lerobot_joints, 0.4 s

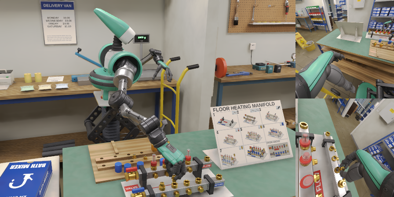R joints -37 57 85 45 68 -66 -38, 68 -873 114, 0 0 -100, 71 -71 0, 9, tips 15 31 124, 24 54 126, 6 56 125, -10 41 59, -21 40 53. L joints 45 45 -33 129 89 -76 27, 336 22 263, -39 -38 -84, -66 75 -3, 96, tips 15 12 123, 21 -106 124, 4 -106 125, -13 -107 122, -28 -104 102. Torso joints 295. Base. Camera -313 -1709 724, 29 90 -31, 95 -30 1
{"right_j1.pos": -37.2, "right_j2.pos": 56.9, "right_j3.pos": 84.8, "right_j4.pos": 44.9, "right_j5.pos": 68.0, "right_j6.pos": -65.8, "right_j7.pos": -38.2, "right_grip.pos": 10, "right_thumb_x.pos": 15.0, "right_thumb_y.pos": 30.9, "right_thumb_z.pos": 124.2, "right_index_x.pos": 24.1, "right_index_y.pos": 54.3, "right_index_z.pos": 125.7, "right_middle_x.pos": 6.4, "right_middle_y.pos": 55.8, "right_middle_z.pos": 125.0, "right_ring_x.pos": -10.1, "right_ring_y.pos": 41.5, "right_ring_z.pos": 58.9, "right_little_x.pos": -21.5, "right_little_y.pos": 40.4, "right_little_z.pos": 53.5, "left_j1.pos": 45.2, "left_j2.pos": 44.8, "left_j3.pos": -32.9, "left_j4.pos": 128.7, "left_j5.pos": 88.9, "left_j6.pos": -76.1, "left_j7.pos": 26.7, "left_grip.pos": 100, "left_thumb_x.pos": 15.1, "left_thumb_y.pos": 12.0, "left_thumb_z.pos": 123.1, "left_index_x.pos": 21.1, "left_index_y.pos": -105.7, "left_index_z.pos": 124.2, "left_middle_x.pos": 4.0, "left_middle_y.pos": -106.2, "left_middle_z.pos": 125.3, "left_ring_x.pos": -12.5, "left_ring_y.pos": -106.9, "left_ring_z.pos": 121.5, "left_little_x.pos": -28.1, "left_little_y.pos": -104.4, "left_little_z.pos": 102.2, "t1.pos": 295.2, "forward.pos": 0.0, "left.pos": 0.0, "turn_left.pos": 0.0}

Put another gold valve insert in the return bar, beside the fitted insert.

{"right_j1.pos": -35.0, "right_j2.pos": 56.3, "right_j3.pos": 83.9, "right_j4.pos": 43.3, "right_j5.pos": 69.0, "right_j6.pos": -64.6, "right_j7.pos": -40.1, "right_grip.pos": 0, "right_thumb_x.pos": 15.9, "right_thumb_y.pos": 36.6, "right_thumb_z.pos": 123.0, "right_index_x.pos": 22.5, "right_index_y.pos": 49.8, "right_index_z.pos": 124.3, "right_middle_x.pos": 6.1, "right_middle_y.pos": 53.8, "right_middle_z.pos": 124.3, "right_ring_x.pos": -10.2, "right_ring_y.pos": 41.5, "right_ring_z.pos": 58.9, "right_little_x.pos": -21.1, "right_little_y.pos": 40.4, "right_little_z.pos": 53.6, "left_j1.pos": 45.1, "left_j2.pos": 44.8, "left_j3.pos": -32.9, "left_j4.pos": 128.7, "left_j5.pos": 89.0, "left_j6.pos": -76.0, "left_j7.pos": 26.7, "left_grip.pos": 100, "left_thumb_x.pos": 15.1, "left_thumb_y.pos": 12.0, "left_thumb_z.pos": 123.1, "left_index_x.pos": 21.1, "left_index_y.pos": -105.7, "left_index_z.pos": 124.2, "left_middle_x.pos": 4.0, "left_middle_y.pos": -106.2, "left_middle_z.pos": 125.3, "left_ring_x.pos": -12.5, "left_ring_y.pos": -106.9, "left_ring_z.pos": 121.5, "left_little_x.pos": -28.1, "left_little_y.pos": -104.4, "left_little_z.pos": 102.2, "t1.pos": 295.2, "forward.pos": -0.1, "left.pos": 0.1, "turn_left.pos": 0.0}
